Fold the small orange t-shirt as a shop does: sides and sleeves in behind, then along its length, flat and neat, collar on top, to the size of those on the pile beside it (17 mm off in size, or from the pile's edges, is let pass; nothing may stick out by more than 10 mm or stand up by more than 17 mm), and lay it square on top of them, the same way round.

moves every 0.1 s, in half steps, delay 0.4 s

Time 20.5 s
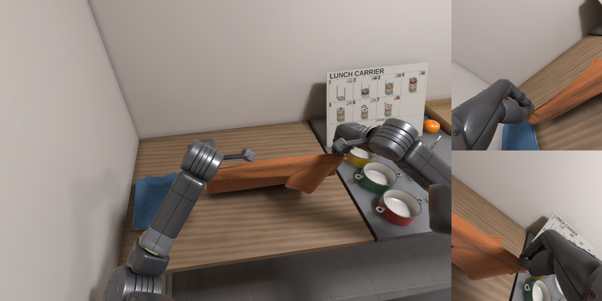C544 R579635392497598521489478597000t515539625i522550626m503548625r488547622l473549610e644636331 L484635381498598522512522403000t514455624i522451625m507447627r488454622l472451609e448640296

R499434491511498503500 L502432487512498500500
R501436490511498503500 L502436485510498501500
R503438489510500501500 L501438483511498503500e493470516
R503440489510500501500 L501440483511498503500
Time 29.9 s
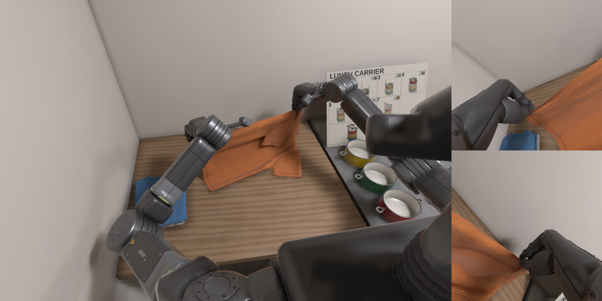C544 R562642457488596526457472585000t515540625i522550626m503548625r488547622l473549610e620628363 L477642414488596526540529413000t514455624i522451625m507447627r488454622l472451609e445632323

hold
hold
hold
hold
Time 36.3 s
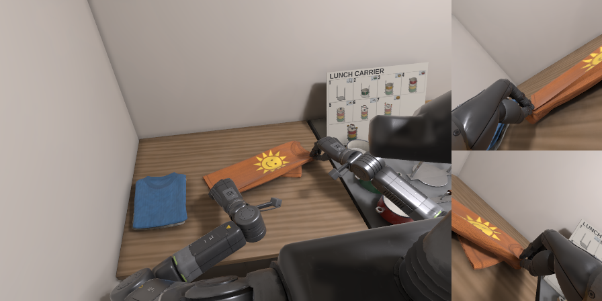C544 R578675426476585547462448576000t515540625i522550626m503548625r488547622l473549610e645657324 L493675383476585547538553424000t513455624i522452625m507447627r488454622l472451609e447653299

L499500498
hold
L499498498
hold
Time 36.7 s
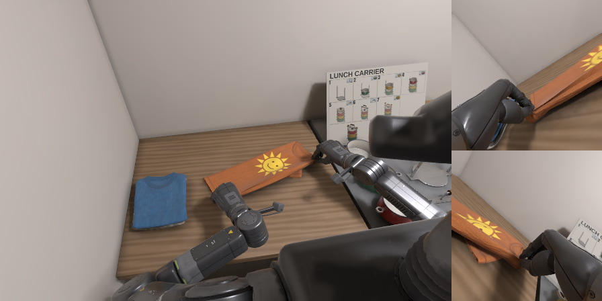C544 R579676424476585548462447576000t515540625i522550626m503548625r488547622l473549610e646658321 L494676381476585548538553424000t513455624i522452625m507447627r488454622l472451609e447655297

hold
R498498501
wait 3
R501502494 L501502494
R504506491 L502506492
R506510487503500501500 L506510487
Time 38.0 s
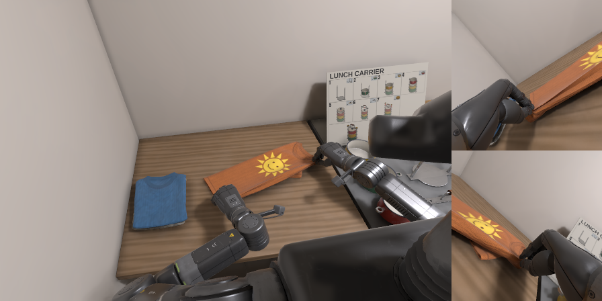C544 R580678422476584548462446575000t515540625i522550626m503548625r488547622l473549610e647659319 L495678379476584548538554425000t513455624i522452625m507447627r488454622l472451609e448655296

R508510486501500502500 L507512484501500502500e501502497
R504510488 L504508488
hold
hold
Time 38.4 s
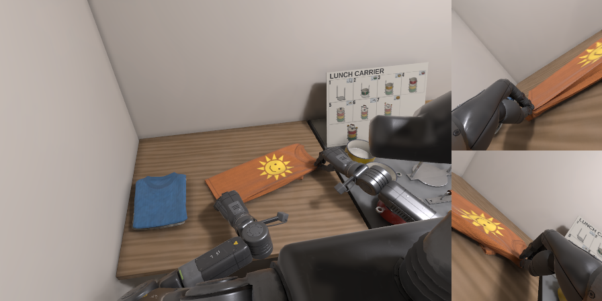C544 R581681419475583549462445574000t515540625i522550626m503548625r488547622l473549610e648660315 L496681376475584549538555426000t513455624i522452625m507447627r488454622l472451609e449657294

hold
hold
hold
L498500501
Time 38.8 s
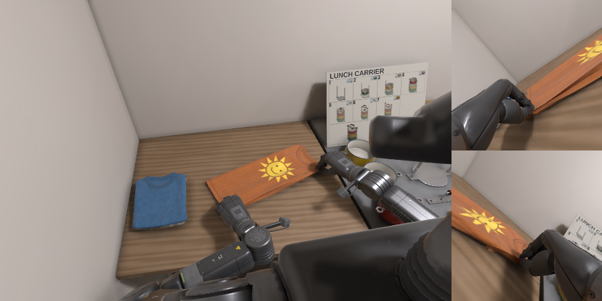C544 R582682417475583550463444574000t515540625i522550626m503549626r488547622l473549610e649660312 L497682374475583549538555426000t513455624i522452625m507447627r488454622l472451609e449657293

hold
L497500502
L498500501
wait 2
Rt505539477i496478488m502491494r500503500l499503500 L500500500501500502500t507465479i496520489m498514492r500497500l499498500
Rt502516492i499499498m501506498r499511501l497513501 Lt504487493i498503498m498499497r499489501l498489502
Rt500486500i500520502m501522501r499522501l498526501 L499498498t502516500i500480501m498482498r498471502l498477501
R502498499t500475501i500524500m501525501r499527500l501526500 Lt503528502i500474501m501476500r499470501l500475500
Rt500470501i498523498m502518500r501516499l502518499 L499496498t505533501i499471499m500480499r501480499
R501496497t500483500i499513498m502512499r501510499 L501496497502500499500t501520501i499484499m500490500r502493498l501491499
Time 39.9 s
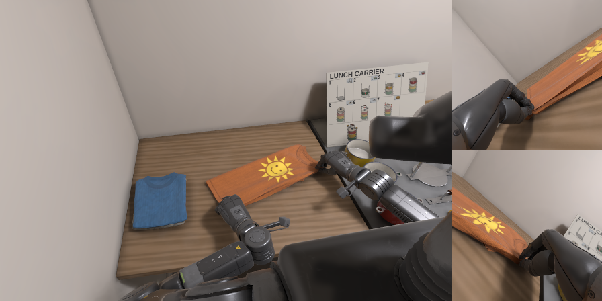C544 R582682417475583550463444574000t515540625i522551626m502549625r488548622l472550610e649660312 L497683374475583550537556426000t513455623i522452625m504446627r488452622l472450609e449657293

R502498496i499505499m501505499r501505499l501503499 L504496495i499495499m500498499l502495499
R505496492t500493500m500503500 L506496491
R506492487499500498500i500499500 L508492486497500499500t499506500
R507486481t500494500 L509488480
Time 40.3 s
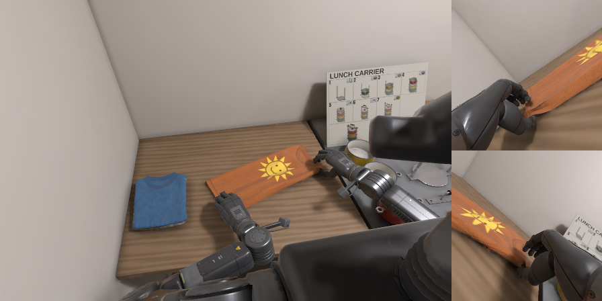C544 R583682417475583550463444574038t515521624i521575625m504573625r487573622l472578610e649660312 L497682374474583550537556426040t516479624i521424625m504423626r487422623l471424610e449657293

R508480479496500498500 L510480478496500498500
R509476480t500502500 L511476479496500498500t500499500
R506470487493500497500 L506472487493500497500t500497500
R502470492492500495500 L503470493492500498500
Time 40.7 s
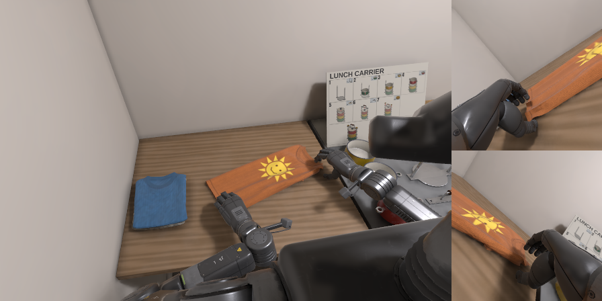C544 R583681416475583550463445574047t515516624i521578625m504577625r488578621l473579609e650660311 L498681373475583550538556426046t515484624i521422625m504423625r488422622l473420609e450658293

R501464497490500495500t500502500 L501464497490500495500
R501464497487500494500 L502462499487500494500e499492522
R500458500484500493500 L500460500486500492500e500490526
R500458500483500492500 L500458500483500492500
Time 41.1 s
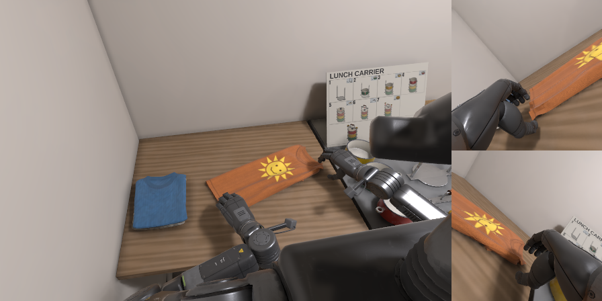C544 R585676412477585547462448576048t515515624i521577625m504577625r488578621l473579609e654658309 L500677369476585547539553424047t515485624i521422625m504423625r488422622l473420609e450658292

R498456501483500492500 L498458501483500492500
R498458501483500492500 L498458501483500492500
R498460501483500492500 L498462501483500492500
R498464501486500492500 L498464501486500492500
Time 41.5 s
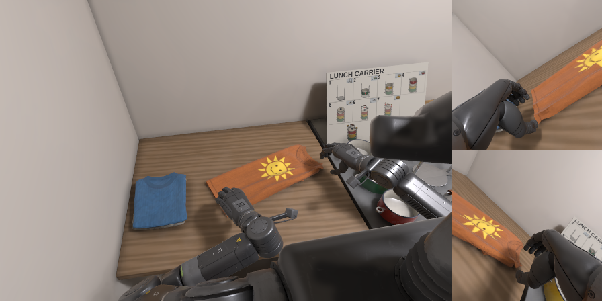C544 R586670411480590539460456580047t515516624i521577625m504577625r488578621l473579609e656654314 L500670368480589540541545420046t515484624i521422625m504423625r488422622l473420609e450657296

R498470501487500494500 L497468502487500494500
R498474501490500495500 L498474501490500495500
R498484501 L498484501
L500494500497500499500
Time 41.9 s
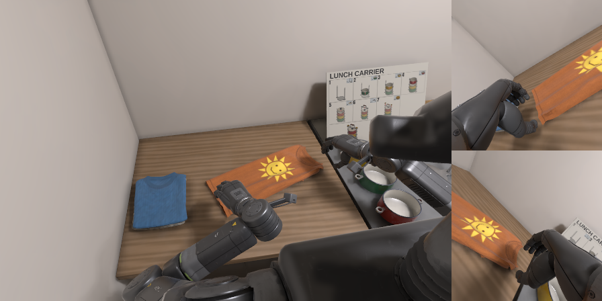C544 R586662411486595529458467585047t515516624i521577625m504577625r488578621l473579609e657649323 L501662368485594529543533416046t515484624i521422625m504423625r488422622l473420609e452656301

hold
hold
L499498498
Lt500501500i500499501
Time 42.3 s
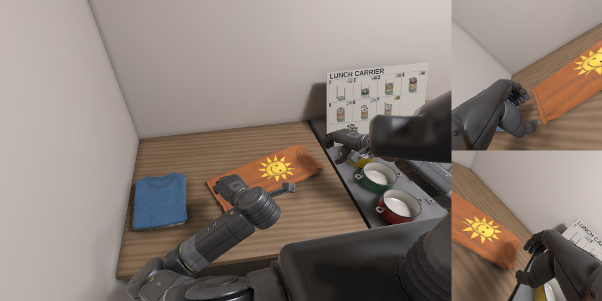C544 R586659411489596524457474586047t515516624i521577625m504577625r488578621l473579609e656646329 L500658368488596524544527414046t515484624i521422625m504423625r488422622l473420609e454655305

Lt500507501i501492502m500495501r500506498l500501500
Lt500517502i502484502m501486502r500523487l502516497
Lt500524500i503476499m502477501r501534467l506536482
Lt500521497i502483498m502477499r502529453l506539460
Li501488497r502515462l503523456
Lm501493499r501504481l500505471
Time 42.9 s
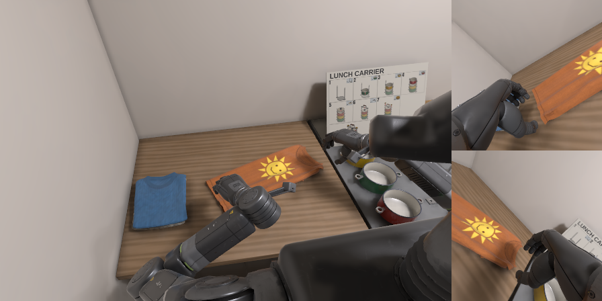C544 R586659411488596524457473586047t515516624i521577625m504577625r488578621l473579609e656646329 L501658368488596523544527414049t515485624i521420626m504422625r488423621l473420609e454655306

Ll500499491
Lm500499500r500499495l500499496
hold
Rt500497501i500505502m500502501r500498500 Lr500500498l501500498
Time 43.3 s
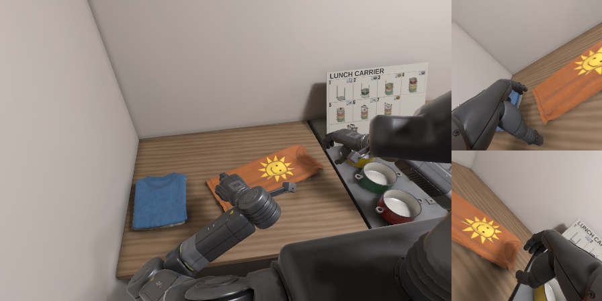C544 R586659411488596524457473586047t515516624i521577625m504577625r488578621l473579609e656646329 L500658368488596524544527414096t515511623i524396625m506395625r490460572l479462567e454655306

Rt500488502i501512502m501510502r500485494l501492499 Lr500500499l501500499
Rt500478500i502521500m501520501r501468476l504471490
Rt500476498i502520498m502524499r502467457l506460468
Rm502519498r504478457l505470456
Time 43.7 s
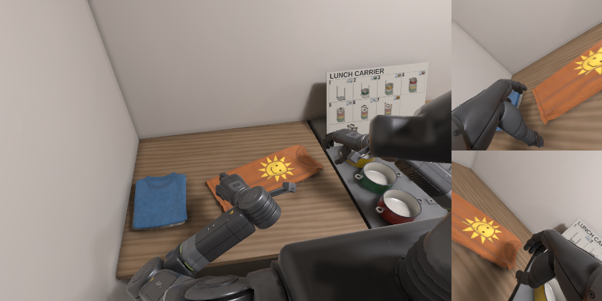C544 R586659411488596524457473586047t515516624i521577625m504578625r488578621l473579609e656646329 L500658368488596524544527414096t515512623i524394624m506394625r490460567l478461560e454655306

Ri501508498r502493471l502489464
Rr500499486l500500481
Rm500501500
Rl501500497
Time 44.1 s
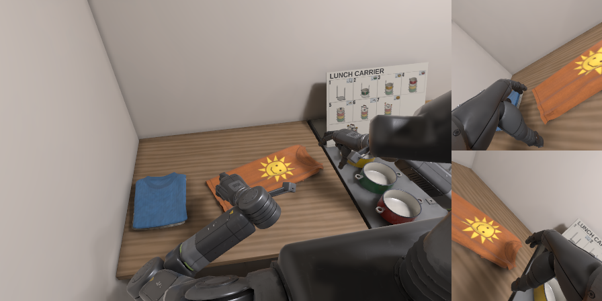C544 R586659411488596524457473586092t515492624i523600625m505600626r490543588l478543589e656646329 L500658368488596524544527414096t515512623i524394624m506394625r490460566l479461559e454655306

Rr500500499e517478508
Re532456513
R500496500499500498500e539442518
Re537440517
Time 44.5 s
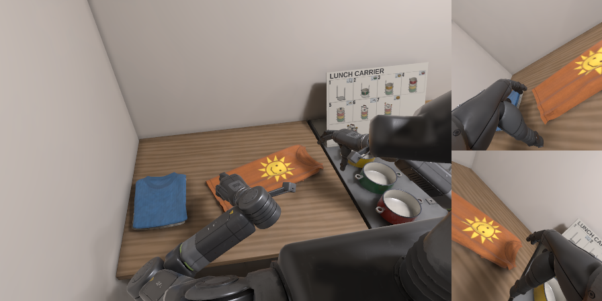C544 R586659411488596524457473586096t515488623i524605624m507606625r490540567l478539561e656646329 L500658368488596524544527414096t515512623i524394624m506394625r490460566l479461559e454655306

R499498498e534442517
Re530442514
Re526444515
R499498498t500503501i500492501m500496500e520450513 Lt500491502i500507501m500503500
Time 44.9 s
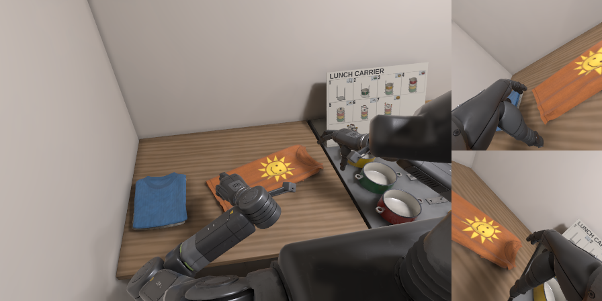C544 R586658411489597524457474586096t515488623i524605624m506606625r490540566l479539560e660640331 L501658368488596524544527414096t515512623i524394624m506394625r490460566l479461559e454655306

R498500497499504503500t500508501i500486501m500490500e510472508 L502500503499504498500t500485502i500513501m500509500
R494498494498508504500t500512501i500485501m500487500 L505500509498508497500t500483501i500515501m500512500
R488498491498510504500t500512500i500487500m500487500 L506500513496512498500t500488500i500512500m500512500
R485500491498512504500t500511500i500487500m500488500 L507500515496514498500t500489500i500512500m500512500
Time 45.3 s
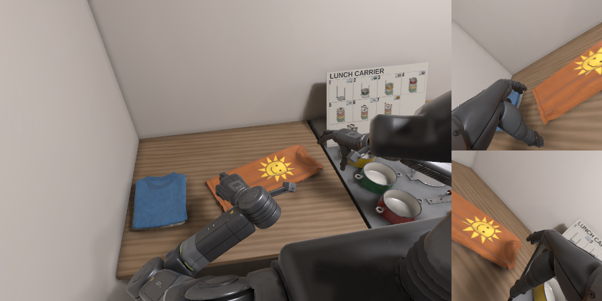C544 R586658411489597524457474586096t515488623i524605624m506606625r490540566l479539560e666629334 L501658368488596524544527414096t515512623i524394624m506394625r490460566l479461559e454655306

R484502489498514504500t500512500i500489500m500488500 L508500516496518498500t500492500i500512500m500512500
R484500489498516504500t500514500i500495500m500488500 L512500519495520496500t500491500i500505500m500512500e486488504
R482500485499516506500t500502500m500499500 L513500520495520496500t500495500i500505500m500505500e485486507
R481500484497518507500t500513499i500493499m500495499r500501498l500500499 L514500522495522496500t500497500m500505500
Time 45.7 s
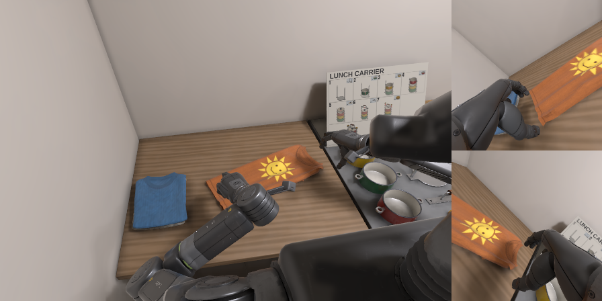C544 R585659410488597523462474589073t515501624i523587625m506591625r490540566l479539560e666626335 L502659370490597522539524411069t515494624i523412625m506407625r490460566l479461559e453655306

R480502482497522507500t500501500i500498500m500497500r500501500l500501500 L515502524495524496500t501496500i500504500
R478500483497524507500t500503500l500501500 L517502527494526494500t501482497i499510499m500510498r500500497l500500498
R475500482497524507500t501514498i500494500m500492499r500500499l500500499 L516502530494528494500t500496499i500503499m500503499r500500499l500500499
R475502482495524508500t499500500i500501500m500499500r500499500l500499500 L516500530494528494500t500504500i500498500m500499500r500500501l500500501
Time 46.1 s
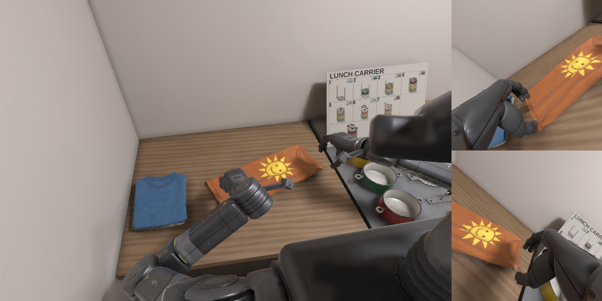C544 R581659408487596523472474592053t515512624i524579625m506582625r490540566l479539560e664630336 L504659374495598520528521406050t515485624i523421625m506419626r490460566l479461559e451653307

R474502481495526508500t500498500 L519500531494530494500m500497501
R474502481496526509500m500504501l500500501 L522502531491530494500t500506501m500498501r500500501l500500501
R473502479496528509500 L521502534491532494500
R473502479495528508500 L521502534491532494500
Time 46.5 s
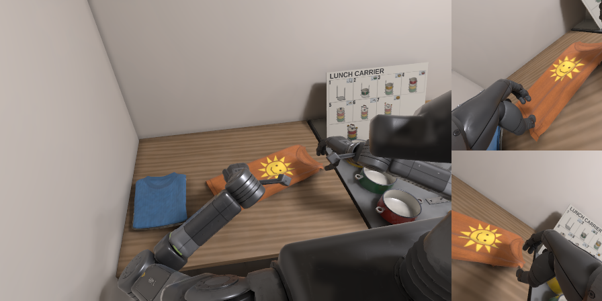C544 R577659405486596523488476596036t516523624i524573625m506574624r490541565l479539559e659635337 L508660379501599516512516402034t515475623i523428625m506426624r490460565l479461558e450651308

R472502477494528509500 L522502536491534494500
R473502479494528509500e454522517 L524502535493534493500
R472504477495528510500e456514520 L522502536493534493500
R473502479496530509500e453514519 L524502535491532494500
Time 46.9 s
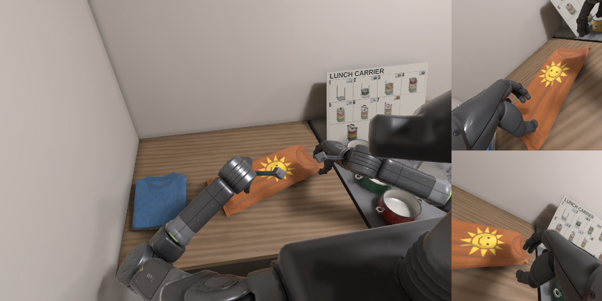C544 R573660401484596523507478597045t515517624i524577625m506577625r490540566l479539560e651641339 L512660385508599510492511401046t515484624i523423625m506422625r490460566l479461560e449648311

R473502479495528508500 L524500535492532495500
R473502479495528508500 L523502533494532494500
R473502479495528508500 L523502533493532493500
R475502478496528509500 L522502531493532493500
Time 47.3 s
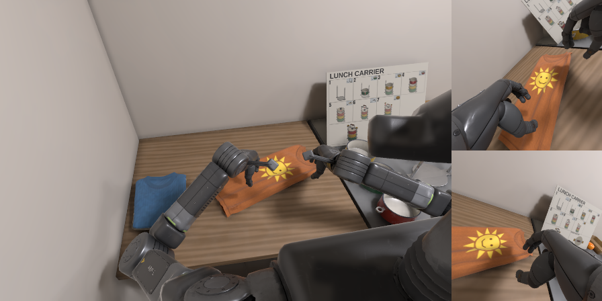C544 R567661397482596522526483595046t515517624i524577625m506578625r490540566l479539560e642645342 L516661392513599502470506405046t515484624i523423625m506422626r490460566l478461560e450645316

R475500478496526509500e455508511 L522500531494530494500
R471500480496522509500e482458547 L521502530494528494500
R473498484497518507500e507388592 L519500526495524496500
R488500488498518504500e516370594 L515498521495520496500
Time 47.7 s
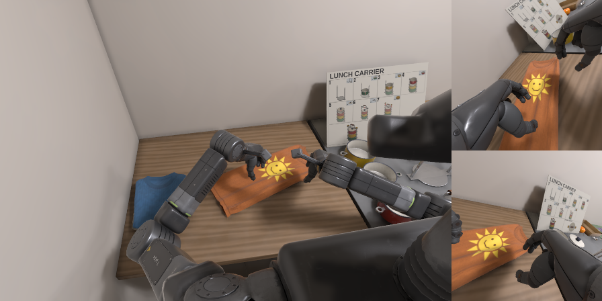C544 R562662393481596523544488589046t515517624i524577625m506578625r490540566l479539560e632650344 L521662398517598494451503413046t515484624i523423625m506422626r490460566l478461560e453642323

R497502488495518503500e503398566 L513500518496518498500
R491502485494518506500e485426544 L514500519495520496500
R483500484494518506500e474436537 L515500521495522496500
R482500485496518505500e472442534 L515500521495520496500
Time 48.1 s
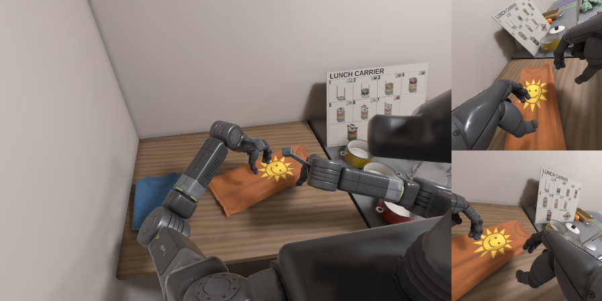C544 R556662390479595524557492582046t515517624i524577625m506578625r490540566l479539560e627643352 L524663404518597486436501423046t515484624i523423625m506422626r490460566l478461560e459639330

R484500486496518505500e472452527 L514500519496518498500
R487500487498516504500e475464520 L512500519496516498500
R488498488499514506500e478472514 L512498516496516498500
R491500489498510504500e482480509 L510500513496514498500
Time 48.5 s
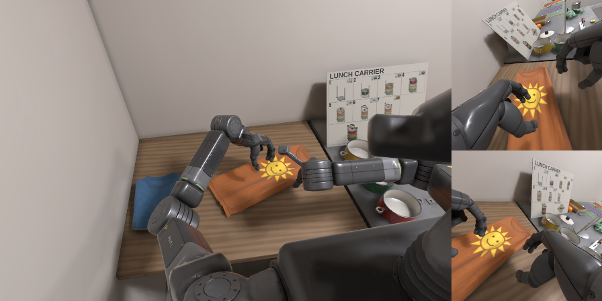C544 R555663388479595524567496574046t515517624i524577625m506578625r490540566l479539560e626626363 L527663408519596480426500432046t515484624i523423625m506422626r490460566l478461560e464636335

R493498493498508504500e485484507 L508500509497512499500
R494498494498506501500e489492505
R498498497e495498503 L503498501
hold
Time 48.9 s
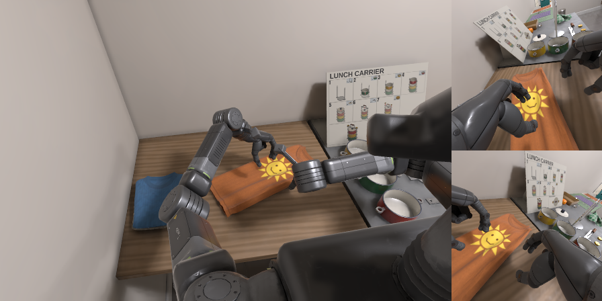C544 R552663386479595525573499568046t515517624i524577625m506578625r490540566l479539560e620618367 L529663411518595476420500440046t515484624i523423625m506422626r490460566l478461560e471632340

hold
hold
hold
hold
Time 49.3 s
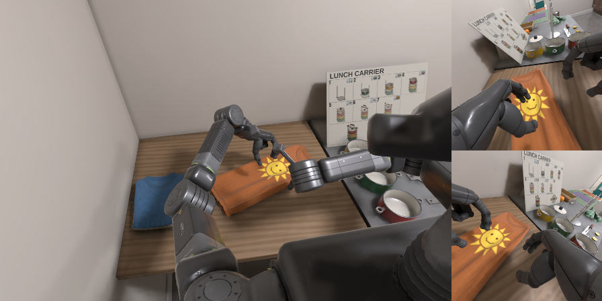C544 R551663385479595524576500565046t515517624i524577625m506578625r490540566l479539560e618616368 L530664413517595474417500444046t515484624i523423625m506422626r490460566l478461560e474630342

L500496496
hold
hold
L501498497
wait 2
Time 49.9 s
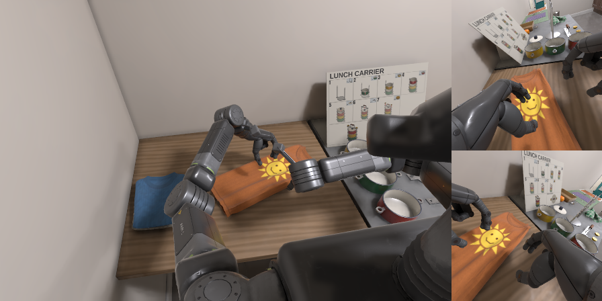C544 R551663385479595524576500565046t515517624i524577625m506578625r490540566l479539560e618616368 L530663412517595474417500444046t515484624i523423625m506422626r490460566l478461560e474630343

B503504496
B509515487
B518528475
B526540465
B530546461
B530547460
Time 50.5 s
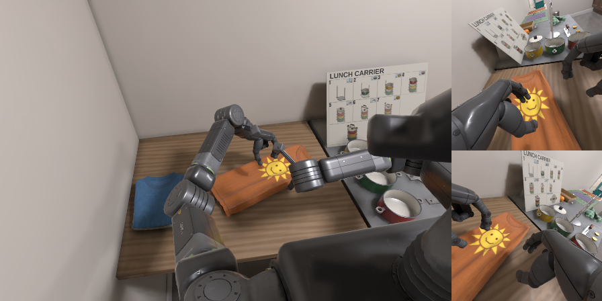C544 R552663385479595525577500564046t515517624i524577625m506578625r490540566l479539560e618616368 L531663413517595474417499445046t515484624i523423625m506422626r490460566l478461560e473630343

B527541464
B520531472
B511517484
hold
